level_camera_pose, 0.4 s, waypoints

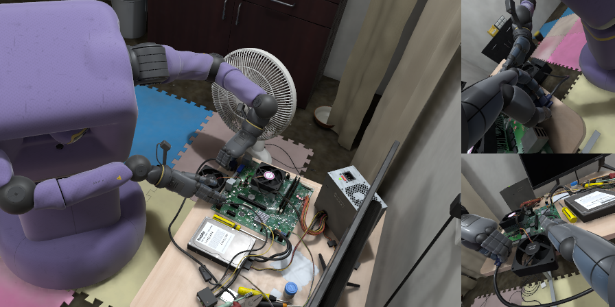R 49 966 856, 57 48 66, 71 11 -69, 26, tips 51 88 63, 26 130 84, 7 130 84. L 126 967 933, 0 100 -1, 67 1 74, 24, tips 20 -19 106, 26 -59 105, 7 -59 105. Camera 984, 9 70 71, 99 -13 0
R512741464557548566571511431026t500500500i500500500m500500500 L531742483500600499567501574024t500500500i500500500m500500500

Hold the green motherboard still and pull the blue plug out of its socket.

R512745463555547569571519432022t499501500i500499501m500493508 L531743485500600500565500576009t502458479i500527486m500515495
